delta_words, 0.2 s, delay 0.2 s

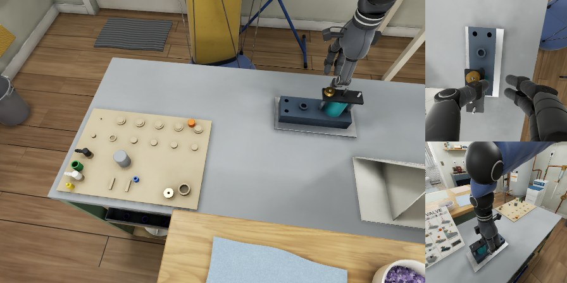R 346 557 522, 0 100 0, 14 0 99, 32, tips 0 -26 176, 15 28 178, -15 28 178. Base. Camera 704, -2 88 48, 100 2 0

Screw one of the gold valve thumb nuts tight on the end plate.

R left 2 near 32 tipaway 0 open 6t500493501i500500500m500500500 B500500500
